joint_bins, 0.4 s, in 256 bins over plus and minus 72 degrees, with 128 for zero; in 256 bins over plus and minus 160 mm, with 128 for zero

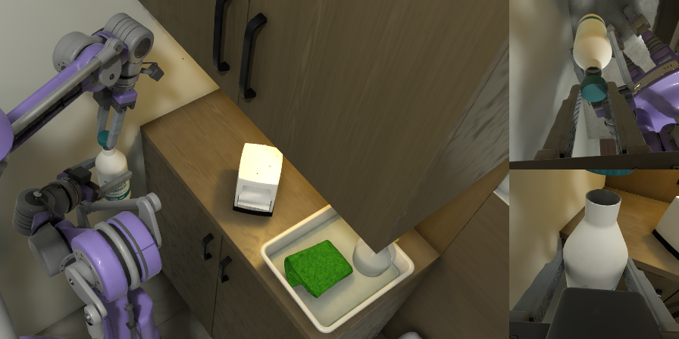R joints -48 4 137 -71 71 87, 390 -10 985, 83 -36 -43, -40 -92 0, 67. L joints -28 16 80 -8 101 166, 387 -10 1104, -23 21 -95, -67 -74 0, 31. Torso joints 291. Camera -316 -321 2038, 59 0 -81, 13 -99 10

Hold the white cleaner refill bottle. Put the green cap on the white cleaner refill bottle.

128 128 128 128 128 128 172 128 128 134 128 127 128 54 128
